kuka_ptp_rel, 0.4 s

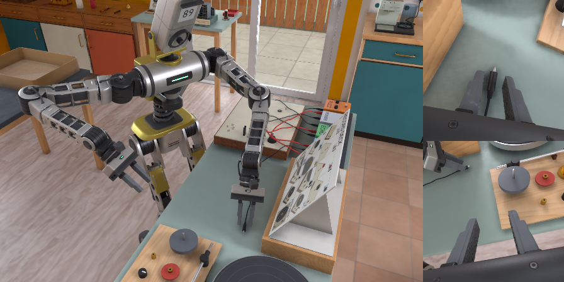R joints 69 105 -80 129 -85 29 -10, 400 -331 180, 66 39 -64, 50 -86 0, 41. L joints 79 2 -107 52 -93 30 7, 619 -80 27, 44 -47 -77, -73 -68 0, 27. Torso joints 392. Base. Camera 1224 -653 948, -66 48 -58, 59 81 -1

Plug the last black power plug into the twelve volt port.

L: PTP_REL {A1 -1.30, A2 -0.88, A3 0.13, A4 -1.91, A5 0.35, A6 -0.59, A7 -1.36}
